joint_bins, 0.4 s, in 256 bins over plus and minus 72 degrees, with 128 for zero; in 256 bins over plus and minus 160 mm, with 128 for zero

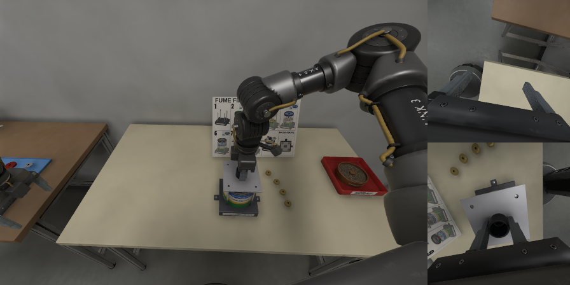R joints 108 28 -114 121 -69 6 -74, 450 -198 1036, 0 0 -100, -96 27 0, 39. L joints 108 57 -122 96 -73 8 21, 501 470 1012, 0 0 -100, 96 -28 0, 110. Torso joints 820. Base. Camera 130 -19 1520, 70 -17 -69, -24 -97 0

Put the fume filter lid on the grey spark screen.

127 128 128 128 128 127 128 70 128 128 128 128 128 128 128 255 128 128 128 128
